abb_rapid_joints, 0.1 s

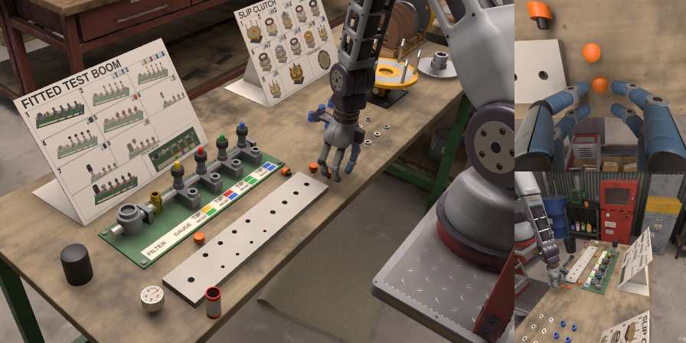R joints 25 45 127 2 8 64, 610 -172 835, 0 1 -100, -1 -100 -1, 30, tips 19 -23 147, 18 23 147, -18 23 147, -18 -23 146. Torso joints 504. Base. Camera 162 734 1576, 48 -63 -61, -78 -63 3
MoveAbsJ [24.6,45.4,127.0,2.4,8.1,63.8], vmax, fine, tool0;
g_MoveTo 30.4;
Set_thumb [18.5,-23.2,146.5];
Set_index [18.4,23.2,146.8];
Set_middle [-18.4,22.8,146.6];
Set_ring [-18.4,-22.8,146.3];
Set_torso [503.8];
Set_base [0.0,0.0,0.0];

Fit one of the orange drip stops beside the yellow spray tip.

MoveAbsJ [24.6,46.7,126.7,2.7,7.0,63.5], vmax, fine, tool0;
g_MoveTo 20.1;
Set_thumb [18.5,-18.2,146.5];
Set_index [18.4,17.2,146.9];
Set_middle [-18.4,17.8,146.6];
Set_ring [-18.4,-18.8,146.3];
Set_base [0.0,-0.1,0.0];
